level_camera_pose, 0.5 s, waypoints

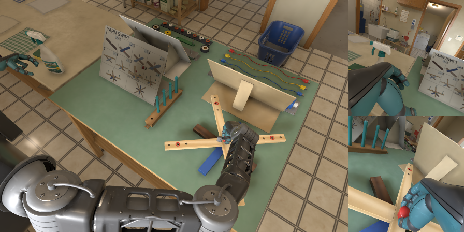R 234 855 476, -3 100 -2, 9 2 100, 23, tips 15 28 125, 24 65 125, 6 66 126, -10 40 65. L -678 720 783, 77 64 1, 1 0 -100, 50, tips 15 -14 124, 24 -80 126, 7 -80 125, -10 -40 66. Base. Camera 1751, 0 82 57, 100 0 0
R558714369497600498509502600023t500500500i500500500m500500500r500500500 L330680446577564501501500400050t500500500i500500500m500500500r500500500 B500500500

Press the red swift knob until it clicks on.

R559712369497600498509502600007t502522492i498489497m500488496r500500494
